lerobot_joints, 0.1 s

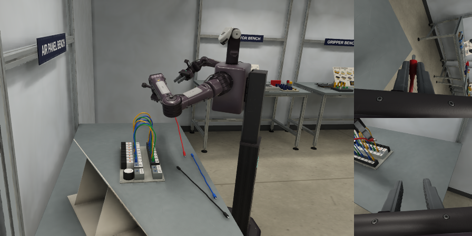R joints 108 95 -99 108 -46 41 -115, 498 -309 346, 44 76 -47, 87 -50 0, 33. L joints 60 54 -54 115 -52 7 -39, 495 25 288, 24 -81 -54, -20 -59 78, 12. Torso joints 773. Base. Camera -245 1761 742, 32 -90 -30, -94 -35 5
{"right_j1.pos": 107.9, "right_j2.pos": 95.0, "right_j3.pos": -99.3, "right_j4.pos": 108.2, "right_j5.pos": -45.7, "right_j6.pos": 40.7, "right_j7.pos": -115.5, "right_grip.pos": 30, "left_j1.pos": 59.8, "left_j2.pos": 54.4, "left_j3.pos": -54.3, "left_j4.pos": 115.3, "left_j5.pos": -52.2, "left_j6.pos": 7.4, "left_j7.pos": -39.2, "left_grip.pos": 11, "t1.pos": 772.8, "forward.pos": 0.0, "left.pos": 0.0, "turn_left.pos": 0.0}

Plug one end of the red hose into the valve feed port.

{"right_j1.pos": 108.0, "right_j2.pos": 95.0, "right_j3.pos": -99.3, "right_j4.pos": 108.2, "right_j5.pos": -45.7, "right_j6.pos": 40.7, "right_j7.pos": -115.5, "right_grip.pos": 30, "left_j1.pos": 64.1, "left_j2.pos": 56.3, "left_j3.pos": -50.4, "left_j4.pos": 111.8, "left_j5.pos": -60.8, "left_j6.pos": 14.6, "left_j7.pos": -25.1, "left_grip.pos": 0, "t1.pos": 772.8, "forward.pos": -0.1, "left.pos": 0.1, "turn_left.pos": 0.0}
